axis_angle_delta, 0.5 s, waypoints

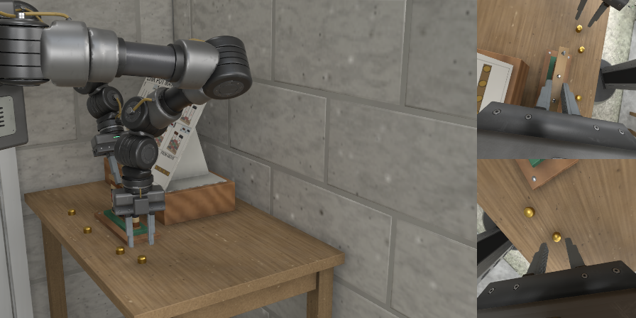R 352 -244 55, 0 0 -100, 77 -64 0, 34. L 492 -63 134, -19 -43 -88, -91 42 0, 19. Camera -582 -1118 589, 81 53 -26, 54 -84 -1

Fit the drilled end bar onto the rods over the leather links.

right position: 0.0 -0.1 -3.7
left position: 0.0 0.0 -0.2; rotation: 0.97 0.24 0.05 0.3; gripper: 0.9
